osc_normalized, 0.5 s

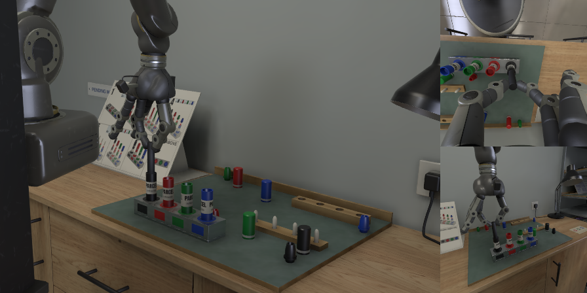R 485 -32 196, 2 6 -100, 42 91 6, 11, tips 0 -20 175, 30 105 172, 0 15 178, -30 95 176. Base. Camera -653 -564 480, 93 29 -23, 31 -95 2

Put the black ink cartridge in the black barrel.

[0.002, 0.001, -0.311, 0.000, 0.000, 0.000, 1.00, 0.000, 0.000, 0.000, 0.000, 0.000, 0.000, 0.000, 0.000, 0.000, 0.000, 0.000, 0.000, 0.000, 0.000, 0.000]
